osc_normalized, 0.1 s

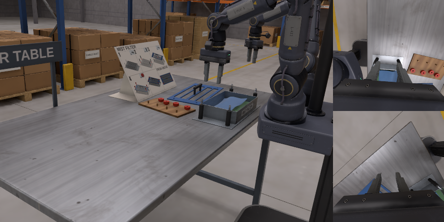R 389 -413 192, 0 0 -100, -82 57 0, 38. L 336 264 206, 1 0 -100, 100 -1 1, 44. Base. Camera -144 1409 491, 49 -81 -33, -85 -53 5

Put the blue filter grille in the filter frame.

[0.017, 0.017, -0.003, 0.000, 0.001, 0.014, 0.31, 0.000, 0.000, 0.000, 0.000, 0.000, 0.000, 0.20, 0.000, 0.000, 0.000]
